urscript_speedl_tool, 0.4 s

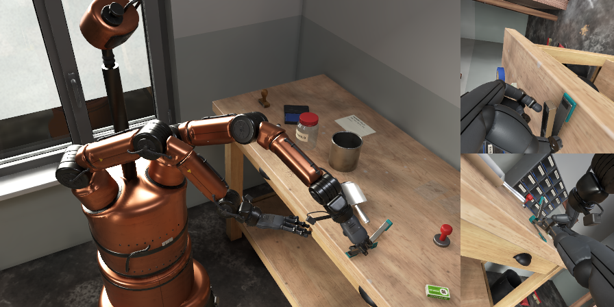R 175 1056 933, 49 86 -10, 82 -50 -28, 23, tips 47 87 63, 23 120 81, 3 126 89, -15 121 82. L 380 1015 857, 42 88 21, -43 -1 90, 26, tips 12 -13 104, 12 -66 105, 5 -37 62, -8 -34 55. Camera 1922, 0 61 79, 100 0 0

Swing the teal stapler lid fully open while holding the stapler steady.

speedl(in_tool([0.000, 0.000, 0.000, 0.00, 0.00, 0.00]), a=5) # right
rq_move(181) # right
set_thumb([0.000, 0.000, 0.000]) # right
set_index([0.000, 0.000, 0.000]) # right
set_middle([0.000, 0.000, 0.000]) # right
set_ring([0.000, 0.000, 0.000]) # right
speedl(in_tool([0.000, 0.003, -0.039, 0.00, 0.00, 0.00]), a=5) # left
rq_move(122) # left
set_thumb([0.000, 0.027, 0.000]) # left
set_index([0.000, -0.027, 0.000]) # left
set_middle([0.000, 0.000, 0.003]) # left
set_ring([0.000, 0.000, 0.000]) # left
